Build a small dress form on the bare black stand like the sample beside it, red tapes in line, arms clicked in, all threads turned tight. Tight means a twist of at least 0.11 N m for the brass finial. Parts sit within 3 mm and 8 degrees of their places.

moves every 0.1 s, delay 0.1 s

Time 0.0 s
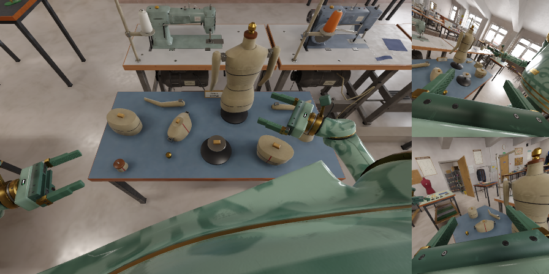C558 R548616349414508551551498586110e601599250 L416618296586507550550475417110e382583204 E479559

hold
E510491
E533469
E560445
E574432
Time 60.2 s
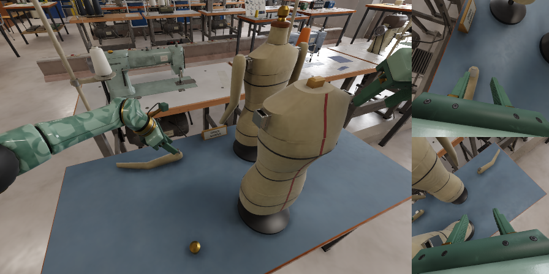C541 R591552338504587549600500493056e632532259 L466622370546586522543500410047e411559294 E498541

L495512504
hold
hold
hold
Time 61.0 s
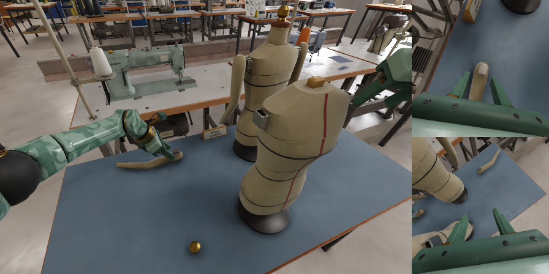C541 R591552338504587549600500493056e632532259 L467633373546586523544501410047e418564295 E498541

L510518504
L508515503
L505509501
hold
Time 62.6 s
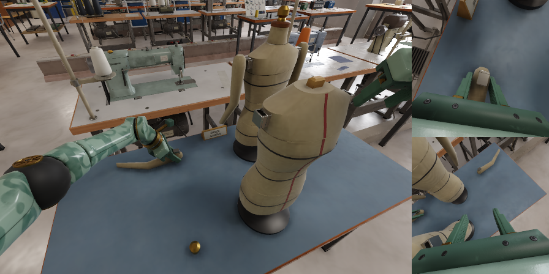C541 R591552338504587549600500493056e632532259 L471637374545586522543501410036e425567296 E498541

L500468489497503511500
L498468487495504516500
L497472487495504518500
L496477487494504518500
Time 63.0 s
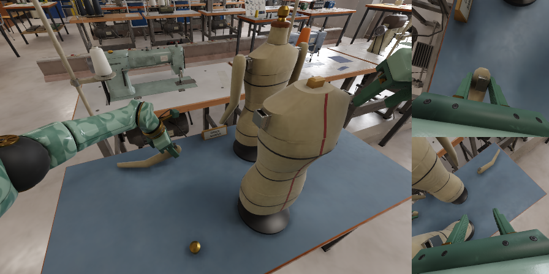C541 R591552338504587549600500493056e631532259 L470625369528595516538504408036e421554298 E498541

L495480487494505518500
L495481488494505519500
L494482488494505519500
R500499499501500500500 L494482489494505519500
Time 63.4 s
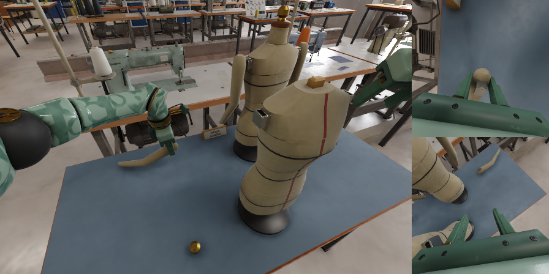C541 R591552338504587549600500493056e631532260 L468617364503600507530506405036e428544301 E498541

L493482489495505519500
L492482489495504519500
L492482489494504518500
L492482489494505518500
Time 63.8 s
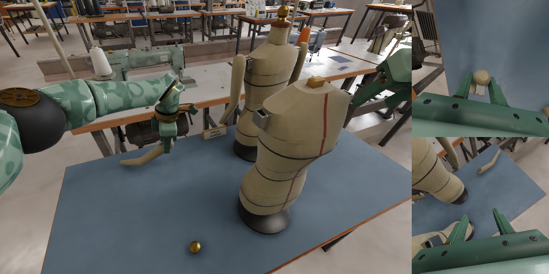C541 R591552338504587550600500493056e632532259 L464610360477597500523506403036e438538302 E498541

L491481489494505519500
L489480489495505519500
L486477490495504519500
L484476490495504517500
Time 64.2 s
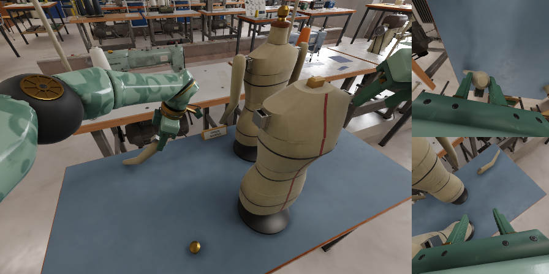C541 R591552338504587550600500493056e632532259 L459602356452588496514503401036e447532301 E498541

L484477492496503513500e503489498
L486480494497502508500e496491499
L491488496499501504500
L496494498500500502500
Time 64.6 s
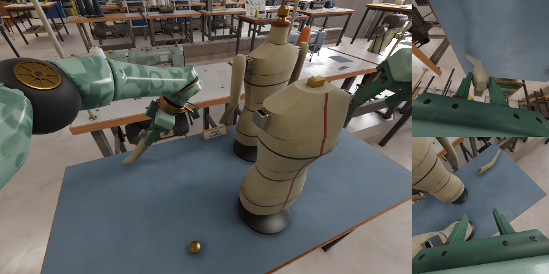C541 R591552338504587550600500493056e632532259 L454594354441581495511501401036e446528300 E498541

hold
hold
L500500499500500500490
L500498499500500500490
L500489499500500500490
